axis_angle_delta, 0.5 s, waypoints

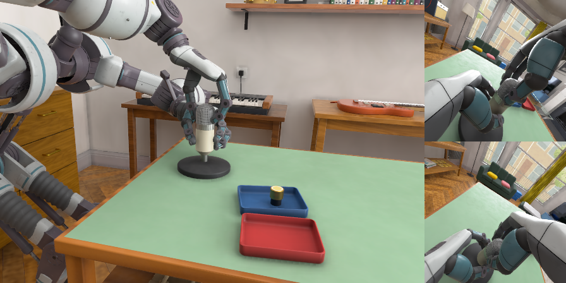R 648 -203 148, 0 -1 -100, 98 -20 0, 38, tips 23 30 153, 30 88 154, 5 88 154. L 648 -202 81, 15 -88 -44, -99 -17 -1, 39, tips 23 -29 153, 31 -88 155, 7 -89 154. Camera 780 -1011 323, -13 95 -29, 99 15 3

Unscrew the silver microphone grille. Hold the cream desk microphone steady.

right position: 0.0 -0.1 0.0; rotation: 0.01 0.00 1.00 46.2; gripper: 2.3; thumb: 0.1 3.4 -1.2; index: -0.1 -2.6 -0.8; middle: 0.1 -1.2 -0.4
left position: 0.0 0.0 -0.6; rotation: 0.10 0.95 0.28 0.7; gripper: 2.4; thumb: 0.2 -3.6 -1.2; index: -0.1 2.7 -0.8; middle: -0.1 1.6 -0.4
